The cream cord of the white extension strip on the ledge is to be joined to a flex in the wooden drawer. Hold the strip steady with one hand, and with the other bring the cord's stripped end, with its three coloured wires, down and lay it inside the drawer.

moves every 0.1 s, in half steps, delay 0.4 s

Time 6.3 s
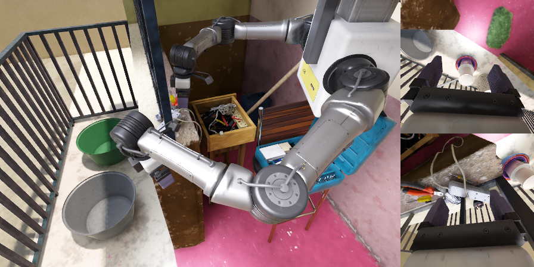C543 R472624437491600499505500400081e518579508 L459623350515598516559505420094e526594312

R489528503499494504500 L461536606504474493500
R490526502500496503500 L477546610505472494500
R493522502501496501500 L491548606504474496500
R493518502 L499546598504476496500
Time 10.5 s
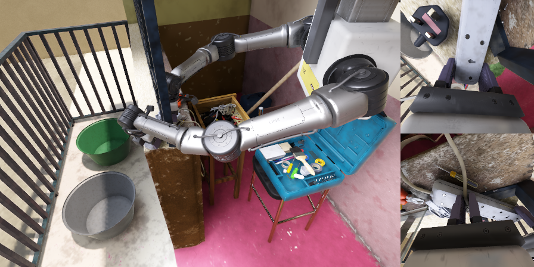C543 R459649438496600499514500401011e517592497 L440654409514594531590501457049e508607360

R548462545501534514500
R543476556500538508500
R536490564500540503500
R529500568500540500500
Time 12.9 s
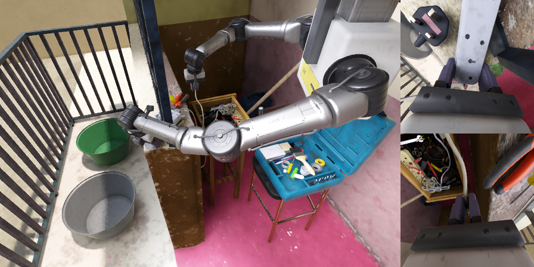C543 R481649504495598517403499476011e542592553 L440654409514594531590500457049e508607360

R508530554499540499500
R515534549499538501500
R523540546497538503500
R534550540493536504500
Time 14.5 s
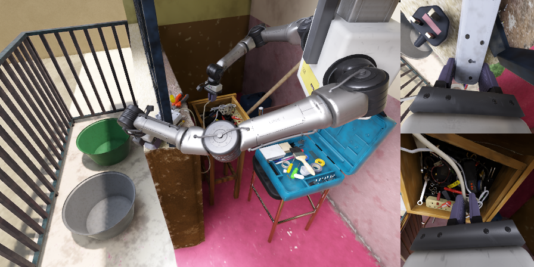C543 R508687531491600497433496574011e575607571 L440654409514594531590500457049e508607360

R539556487484506529500
R533554485484500532500
R529552483484500529500
R522546485489500520500
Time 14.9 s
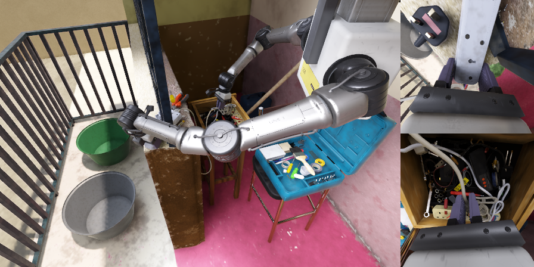C543 R519701530480597489451499587011e586611573 L440654409514594531590500457049e508607360

R514538491495500512500
R504532496
R500526500
R500516500
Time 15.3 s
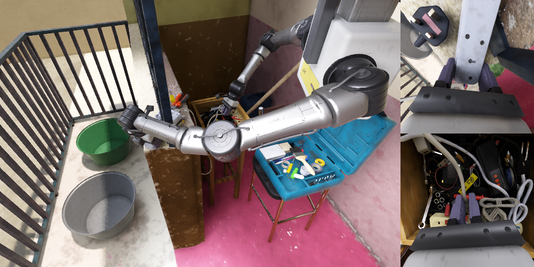C543 R527712527460589479453500588011e594616572 L440654409514594531590500457049e508607360

hold
hold
hold
hold
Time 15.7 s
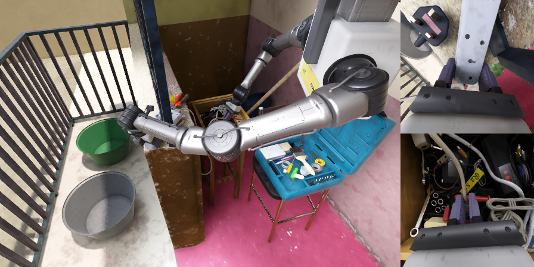C543 R528719526456587477453499588011e596621570 L440654409514594531590500457049e508607360

hold
hold
R499500501
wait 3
R500500500500500500515
hold
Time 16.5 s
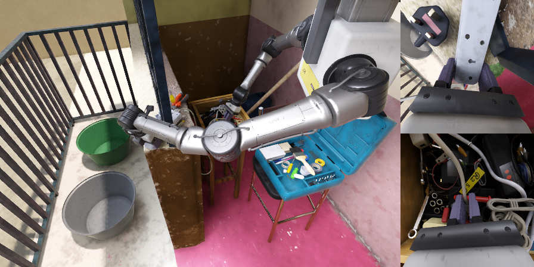C543 R528720526456587477453499588011e596622570 L440654409514594531590500457049e508607360

hold
hold
hold
hold
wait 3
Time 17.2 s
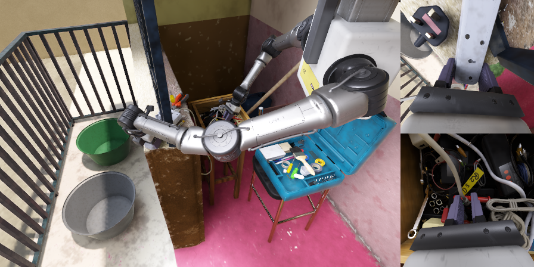C543 R528720526456587477453499588018e596622570 L440654409514594531590500457049e508607360

hold
R504494501 L500500500500500500521
R510482504
R516466509
R520452511
R520440511 L499494499
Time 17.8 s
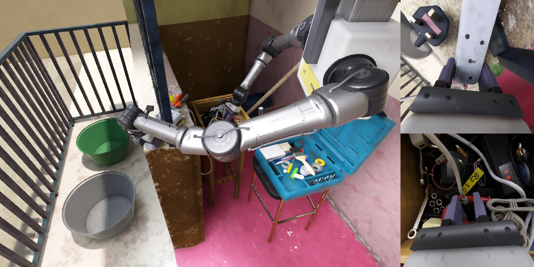C543 R528720526456587477453499588026e596622570 L440654409514594531590500457049e508607360

R520432508 L497484494
R514420505500500500540 L495470487
R511406502500500500540 L492454479
R508400500500500500540 L492444468
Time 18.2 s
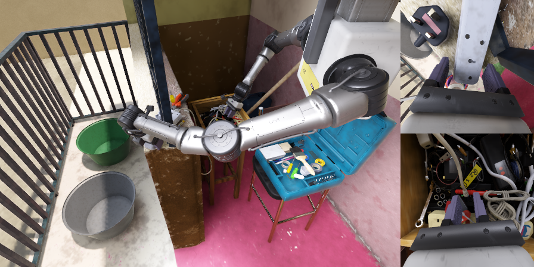C543 R532712528456587478453499588026e599617573 L440654409514594531590500457070e508607360

R506406497499500499540 L491438451
R503424497497498500540 L492444441
R503448497499498501540 L494452439
R501470499500500500540 L497466451500500497524
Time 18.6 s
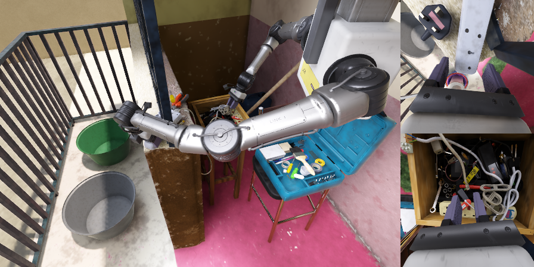C543 R535695529456587478453499588026e604605578 L439647406514594531590500457070e507604359

R501488499500500500538 L499480463
R500496500500500500500 L498488479500500500500e499486486
hold
hold
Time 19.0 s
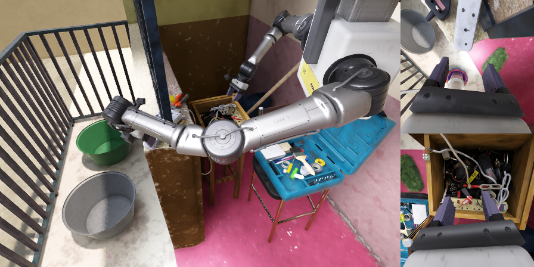C543 R535682529456587477453499588056e608594581 L438637396514594531590501457070e507599352

hold
hold
L500500500
hold
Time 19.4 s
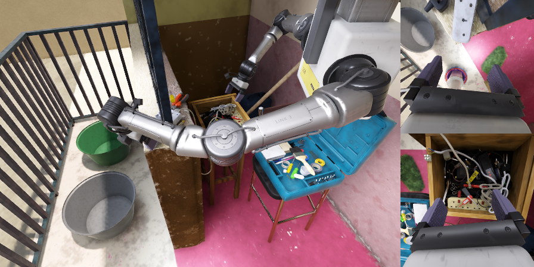C543 R536680528456587477453499588094e609593581 L437634390515594531590500457094e507596349

hold
hold
hold
hold
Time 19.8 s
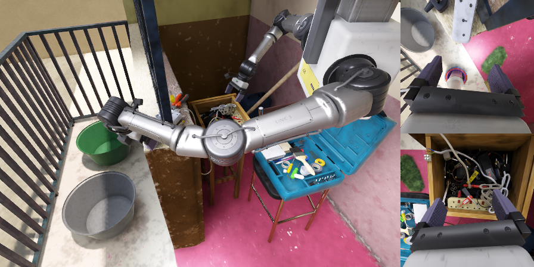C543 R536680528456587477453499588094e609593581 L437634390515594531590500457094e507596349

hold
hold
hold
hold
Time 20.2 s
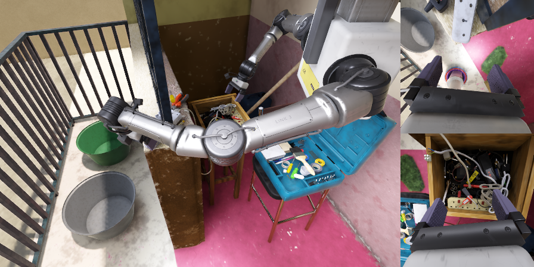C543 R536680528456587477453499588094e609593581 L437634390515594531590500457094e507596349

done
